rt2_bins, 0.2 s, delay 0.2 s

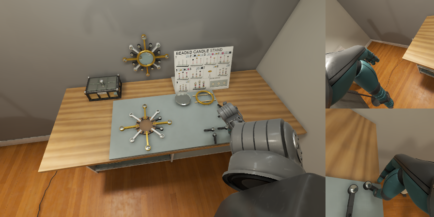R -52 -573 56, 0 0 -100, -99 -12 0, 11, tips 15 29 124, 15 65 126, 6 44 74, -10 40 66. L 548 119 442, 0 0 -100, -100 0 0, 96, tips 15 12 123, 21 -106 124, 4 -106 125, -13 -107 122. Base. Head -68 54. Camera 188 -68 814, 22 -55 -81, -93 -38 0

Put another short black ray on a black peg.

0 128 128 121 128 128 128 228 128 128 128 128 128 128 128 128 128 128 128 128 128 128 128 128 128 128 0 128 128 128 128 128 128 128 128 128 128 128 128 128 128 128 128 128
